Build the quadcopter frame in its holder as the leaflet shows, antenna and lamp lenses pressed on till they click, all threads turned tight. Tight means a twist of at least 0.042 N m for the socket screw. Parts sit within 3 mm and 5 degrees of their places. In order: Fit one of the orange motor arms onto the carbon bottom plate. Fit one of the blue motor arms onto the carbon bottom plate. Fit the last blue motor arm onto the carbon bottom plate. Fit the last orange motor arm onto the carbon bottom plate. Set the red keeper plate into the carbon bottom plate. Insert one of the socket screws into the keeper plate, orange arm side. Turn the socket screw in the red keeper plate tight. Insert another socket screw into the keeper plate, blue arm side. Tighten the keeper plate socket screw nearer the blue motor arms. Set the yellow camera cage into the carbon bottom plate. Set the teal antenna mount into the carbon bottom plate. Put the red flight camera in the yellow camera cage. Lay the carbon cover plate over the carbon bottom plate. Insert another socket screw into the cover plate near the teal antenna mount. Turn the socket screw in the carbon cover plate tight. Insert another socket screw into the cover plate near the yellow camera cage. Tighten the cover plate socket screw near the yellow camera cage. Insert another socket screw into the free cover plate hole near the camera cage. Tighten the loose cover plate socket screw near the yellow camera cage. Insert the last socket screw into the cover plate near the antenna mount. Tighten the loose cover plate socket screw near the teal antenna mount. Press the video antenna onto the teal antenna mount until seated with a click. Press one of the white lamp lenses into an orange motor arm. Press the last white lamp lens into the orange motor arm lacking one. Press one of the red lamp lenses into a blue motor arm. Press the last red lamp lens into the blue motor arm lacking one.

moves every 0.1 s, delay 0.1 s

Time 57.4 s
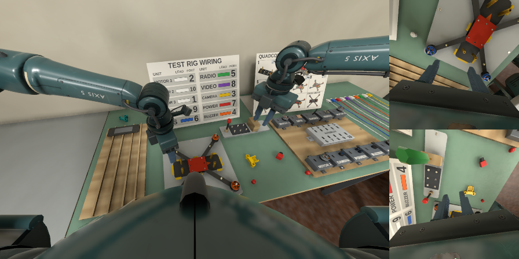C548 R563588338500600500560499420021e615514285 L478600311501600500547500412068e410523302 E500548

R494523518501508500500 L435483507500481501500
R494522517500508500500 L436484507500482501500e453502452
R494522517500507500500 L436484508499482500500e460504451
R494522516501507500500 L438484508499482500500
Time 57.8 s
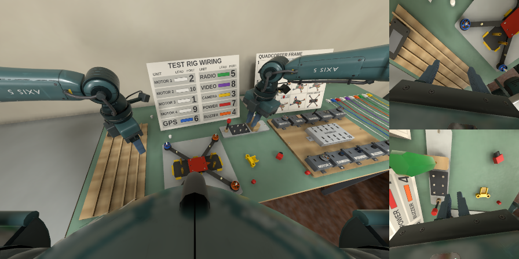C548 R561598346500600499550499414015e609518293 L451593314500600501569500428068e387523283 E500548

R494521515501506500500 L451488506500486501500
R495522514500506500500 L465491504500490501500
R496522511500505500500 L481496503500495501500
R498521506e497517506
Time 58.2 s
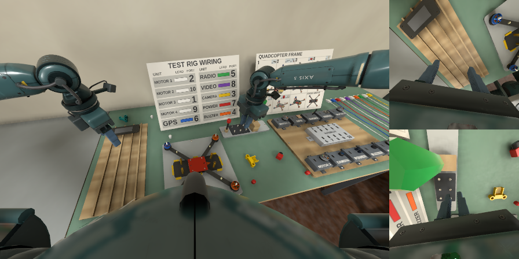C548 R558608352501600500543499409015e603523299 L433588316501600500581499442068e377527267 E500548

R500514502e502515502
Re502507500
hold
hold
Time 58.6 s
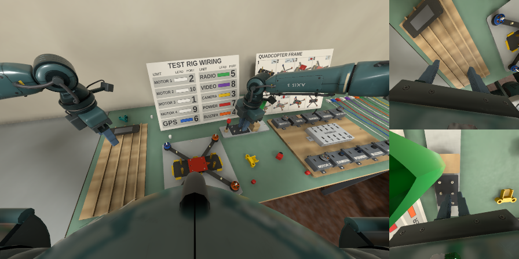C548 R558612353501600500541500409015e603528300 L432588316500600500581500442068e376527266 E500548

L500499500
hold
hold
hold
R500506502
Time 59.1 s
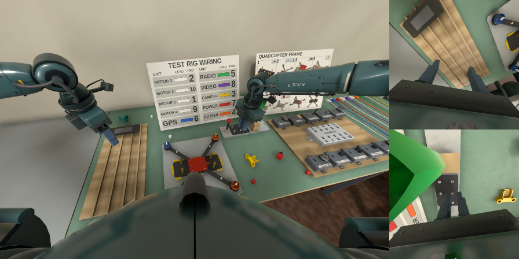C548 R558612353501600500541500409015e603528300 L432588316500600500581500442068e377527266 E500548

R500512504500501501500
R499513504
R500509502
R500505500
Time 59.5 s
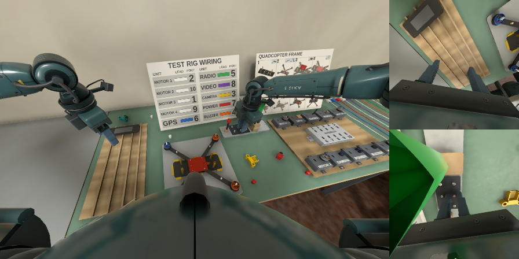C548 R558616354500600500541500409015e602530301 L432588316500600500581500442068e377527266 E500548

hold
hold
R500500500500500500484
hold
hold
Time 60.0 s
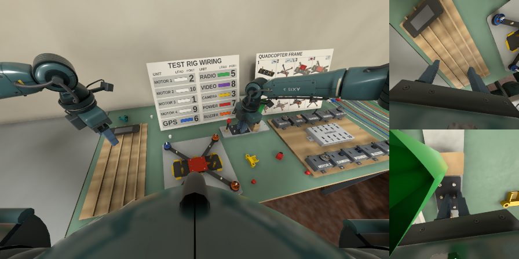C548 R558617354500600500541500409014e602531301 L432588316500600500581500442068e377527266 E500548

hold
hold
hold
R500497500
R500491500
